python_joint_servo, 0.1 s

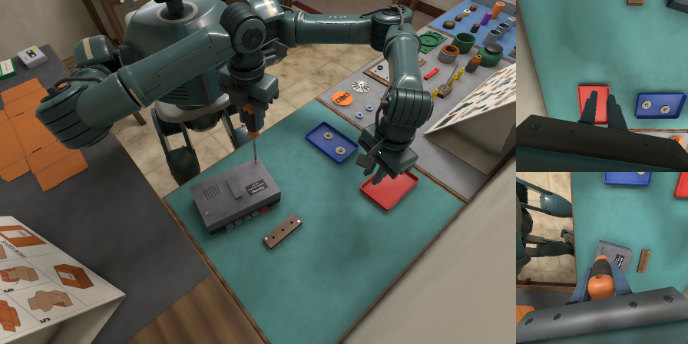R joints 113 4 -78 94 -65 100 -28, 325 64 217, -1 0 -100, 84 55 -1, 32. L joints 104 49 -95 86 -81 96 -48, 511 283 112, 0 0 -100, -100 -8 0, 18. Torso joints 263. Base. Camera 756 -77 676, -53 18 -83, 39 92 -5
right.servo_j([1.970, 0.068, -1.370, 1.648, -1.140, 1.751, -0.487])
right.gripper.move(0.032)
left.servo_j([1.809, 0.851, -1.665, 1.510, -1.419, 1.669, -0.833])
left.gripper.move(0.018)
torso.move(0.263)
base.move(0.000, 0.000, 0.000)

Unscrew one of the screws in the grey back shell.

right.servo_j([1.957, 0.059, -1.369, 1.642, -1.151, 1.754, -1.003])
right.gripper.move(0.001)
left.servo_j([1.808, 0.851, -1.666, 1.509, -1.419, 1.668, -0.834])
